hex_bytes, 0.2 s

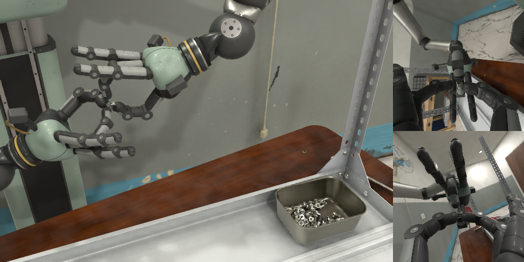R -147 328 591, 88 -43 22, 37 32 -87, 5, tips 0 -10 129, 23 89 139, 0 12 129, -23 89 139. L -148 326 591, -88 42 -21, 36 89 28, 15, tips 0 17 128, 23 -99 132, 0 -16 131, -23 -96 135. Camera 1313, 0 54 84, 100 0 0

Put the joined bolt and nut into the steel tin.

800800800800800800FDD8008008008008008008008008008008008007F97FF8097F5801809E05800800800800800800800800800800800800
